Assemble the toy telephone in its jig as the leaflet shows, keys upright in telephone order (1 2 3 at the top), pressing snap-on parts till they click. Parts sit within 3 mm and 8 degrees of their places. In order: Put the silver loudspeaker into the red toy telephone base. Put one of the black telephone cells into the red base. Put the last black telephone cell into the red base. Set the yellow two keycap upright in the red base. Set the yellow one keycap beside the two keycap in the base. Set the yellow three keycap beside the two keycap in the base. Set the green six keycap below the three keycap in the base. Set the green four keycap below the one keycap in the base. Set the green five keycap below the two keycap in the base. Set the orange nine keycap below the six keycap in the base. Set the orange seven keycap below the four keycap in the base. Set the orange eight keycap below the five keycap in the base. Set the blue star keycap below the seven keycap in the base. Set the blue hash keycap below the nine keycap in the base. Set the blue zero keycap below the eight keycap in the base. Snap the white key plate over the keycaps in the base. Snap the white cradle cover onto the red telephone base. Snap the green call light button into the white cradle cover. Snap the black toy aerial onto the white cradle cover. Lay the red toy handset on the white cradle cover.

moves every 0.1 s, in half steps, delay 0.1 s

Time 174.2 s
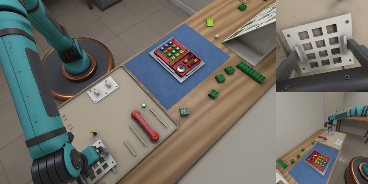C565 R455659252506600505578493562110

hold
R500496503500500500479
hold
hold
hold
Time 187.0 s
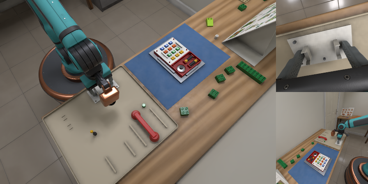C565 R456659328500600500578500563084

hold
R499498502500500500474
hold
hold
hold
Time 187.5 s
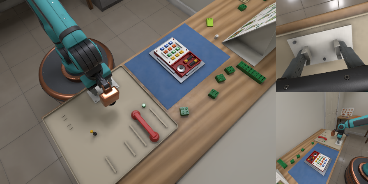C565 R456659328500600500578500563069

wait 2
R499494502
R499476502
R503454503498496499500
R522428508498472499500
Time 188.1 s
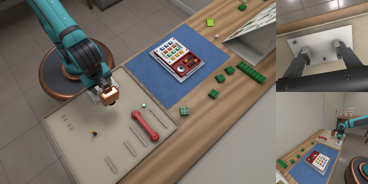C565 R456658328500600500578500563069

R546416516500442500500
R579426525500416500500
R600446533501402501500
R614470538502396499500
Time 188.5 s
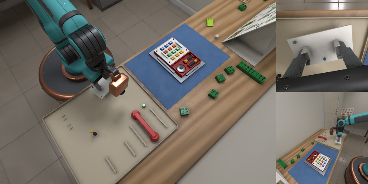C565 R464646331500600499556501583069

R617484538502394499500
R615494539502394499500
R614498537502394500500
R612498537502392498500
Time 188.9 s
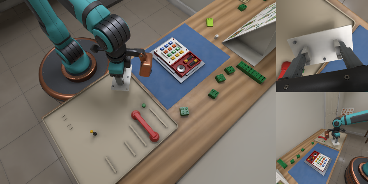C565 R482644336500600500503500600069

R609498537502392498500
R608498534500392498500
R607500535501394498500
R606500535500394500500
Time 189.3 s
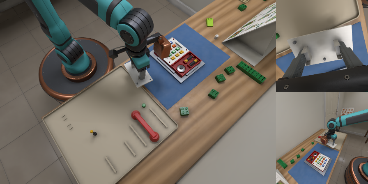C565 R499644341500600500448500585069

R608500535500394500500
R607498536500392500500
R608498535502392499500
R610498536502394499500
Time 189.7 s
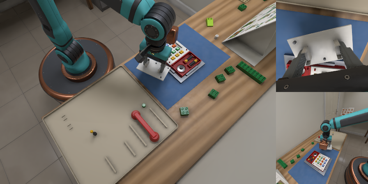C565 R515644347500600499410500543069

R613498537502394499500
R618498538502394500500
R620500538500394500500
R616506537500402500500
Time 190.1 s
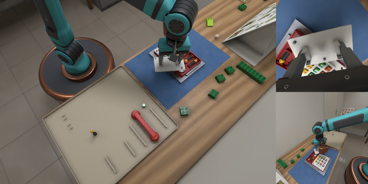C565 R533644352500600500401500487069

R607510534500412500500
R584516527500430500500
R559520520501448498500
R530516512501470498500
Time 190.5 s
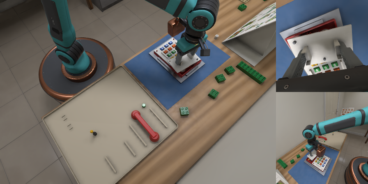C565 R549646357499600500417499444069

hold
R503500502
hold
hold
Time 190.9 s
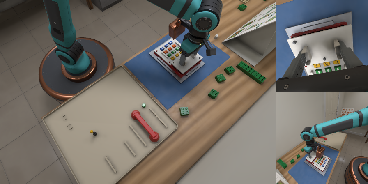C565 R552648358500600500423500437069

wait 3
R497496497
hold
hold
R497504500
R497512500
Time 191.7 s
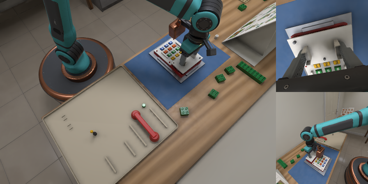C565 R552648358500600500423500437069

R499516502
R497516500
R497512500
R497510500
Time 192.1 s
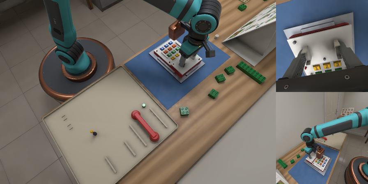C565 R552650358500600500423500437069

hold
hold
hold
hold
hold
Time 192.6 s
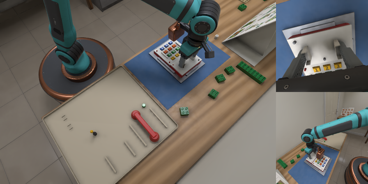C565 R552651358500600500423500437069

R497506500
R497514500
R497520500
R497524500
R497526500
hold
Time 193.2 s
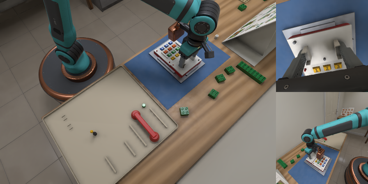C565 R552652358501600500423500437069

hold
R497522500
R497514500
R497506500
R497498500
R497492500
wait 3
R497494500
R497498500500500500510
R497498500500500500508
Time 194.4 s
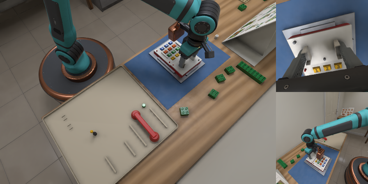C565 R552652358500600500423500437069

hold
hold
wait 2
R497486500
R498472499
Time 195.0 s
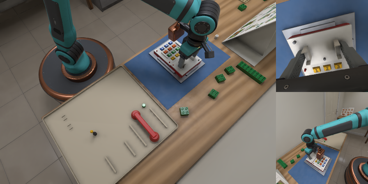C565 R552652358500600500423500437077

R497450500
R492438494
R464440465500504500500
R430450430500508500500
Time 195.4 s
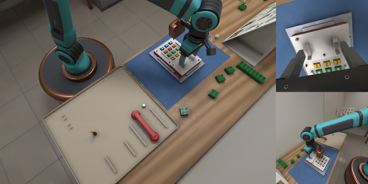C565 R552646358500600500423500437077

R400468401500512500500
R383480384500516500460
R379492379500518500460
R375496376500518500463
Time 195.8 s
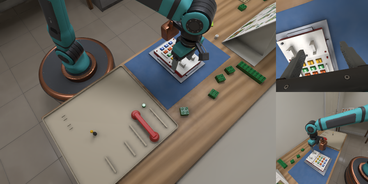C565 R540640346500600500419500441065

R375498376499518502500
R374498376499518502500
R377506380499518502500
R384520386499518502500
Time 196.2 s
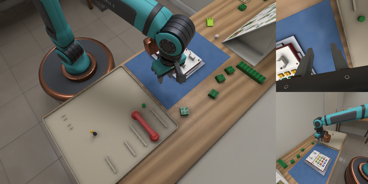C565 R522640327500600500414501449034

R402538405499516502500
R425554428499512502500
R453556456499510502500
R474552476
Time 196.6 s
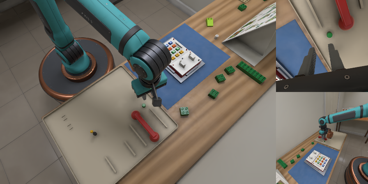C565 R506645311500600501410500456028

R487532490
R495516497498502499500
hold
hold
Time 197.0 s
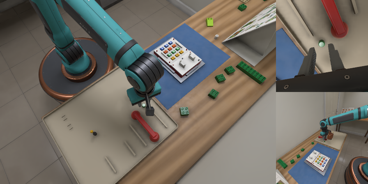C565 R502652308500600501409500459028

R499498502
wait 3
R499498502
R501498503
hold
hold
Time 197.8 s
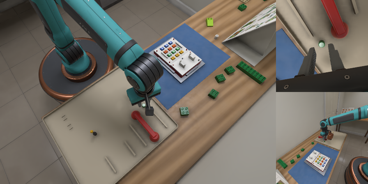C565 R502652308500600500409500459028

hold
hold
R499514502
R498528504
R498540504
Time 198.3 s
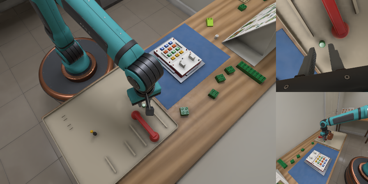C565 R503653308500600500409500459028

R498538504
R499532502
R499522502
R500514500
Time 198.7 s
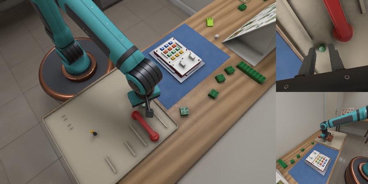C565 R503659308500600500409500459028

hold
hold
R497498501
hold
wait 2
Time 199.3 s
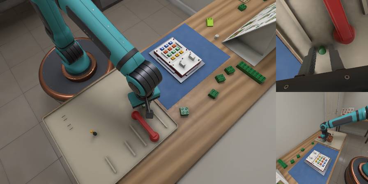C565 R503660308500600500409500459028

R499498502500500500472
hold
hold
hold
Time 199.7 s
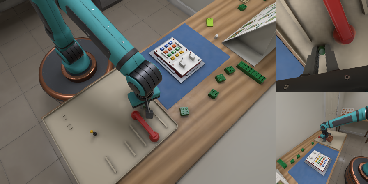C565 R503660308500600500409500459015

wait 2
R499494502
R499482502
R499466502
R499444502
R502424505
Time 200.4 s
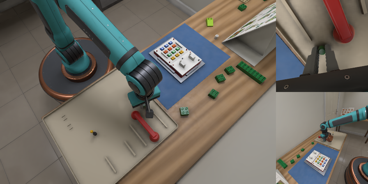C565 R503659308500600500409500459015

R521406527
R545400555
R574416590
R592444616
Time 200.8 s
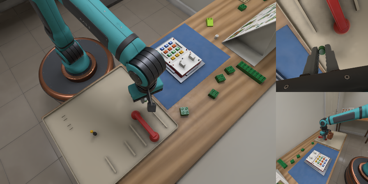C565 R505646311500600500409500459015

R605472633
R611488638
R612496640
R612498640
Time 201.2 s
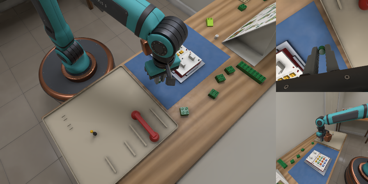C565 R520639329500600499409499459015

R611500639
R608504636
R597516620
R580528600
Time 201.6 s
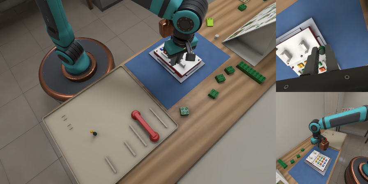C565 R538639350499600499409499459015

R552540565
R526546536
R507536514
R501520503
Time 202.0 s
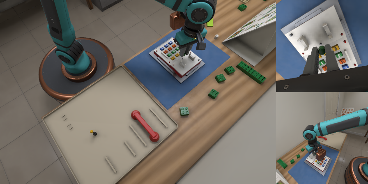C565 R548645363499600500409499459015

hold
hold
hold
hold
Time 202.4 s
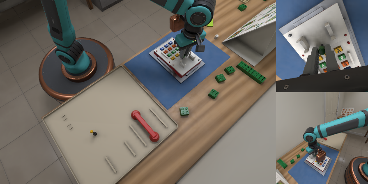C565 R548648364500600500409500459015

hold
hold
R496498498
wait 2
R496506498
R496514498
R496518498
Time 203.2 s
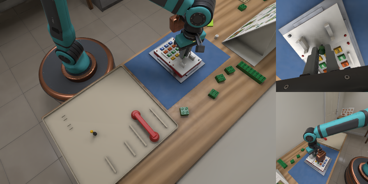C565 R548648363500600500409500459015

R498516499
R498512499
R498508499
hold
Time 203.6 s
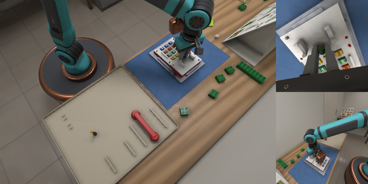C565 R548651363500600500409500459015

hold
hold
R498504499
R498508499
R498510499
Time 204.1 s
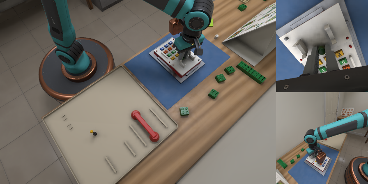C565 R548651363500600500409500459015

R498512499
hold
hold
hold
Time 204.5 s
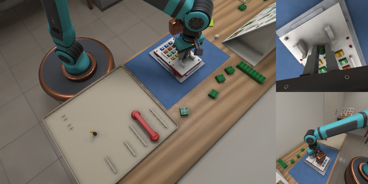C565 R548652363500600500409500459015

hold
R496508498
R496502498
R496498498
R496494498
R496492498
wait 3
R498496499
R498498499500500500510
